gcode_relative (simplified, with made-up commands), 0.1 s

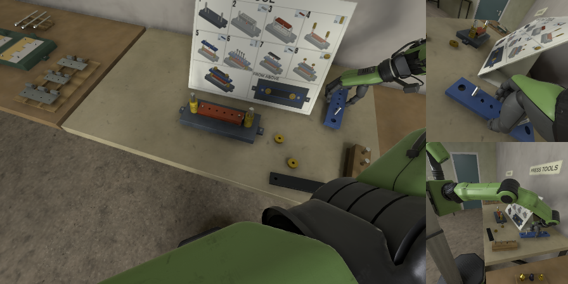R 391 -602 25, 0 0 -100, 75 66 0, 42, tips 15 18 124, 24 75 125, 6 75 125, -10 42 56. Base. Camera 114 -28 538, 48 -19 -86, -37 -93 0

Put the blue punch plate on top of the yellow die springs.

G91 G1 X0.0 Y0.2 Z11.8 A0.0 B0.0 C0.0 S27.0
